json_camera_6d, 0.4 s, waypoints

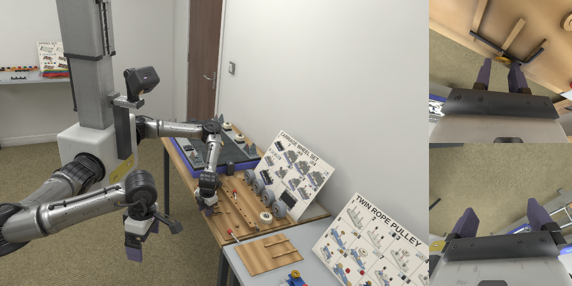R -190 265 803, -7 88 46, -23 43 -87, 94. L -41 311 1380, -8 86 51, 68 42 -60, 35. Base. Camera 932, 7 -88 -46
{"right": {"position": [-0.190, 0.265, 0.803], "rotation": [0.970, 0.168, -0.177, -0.234, 0.435, -0.870], "gripper": 0.094}, "left": {"position": [-0.041, 0.311, 1.380], "rotation": [0.727, -0.301, 0.617, 0.682, 0.416, -0.601], "gripper": 0.035}, "base": [0.000, 0.000, 0.000]}

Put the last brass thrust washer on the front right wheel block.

{"right": {"position": [-0.190, 0.264, 0.803], "rotation": [0.970, 0.167, -0.177, -0.234, 0.435, -0.870], "gripper": 0.094}, "left": {"position": [-0.041, 0.313, 1.381], "rotation": [0.726, -0.300, 0.618, 0.683, 0.414, -0.602], "gripper": 0.035}, "base": [0.000, 0.000, 0.000]}
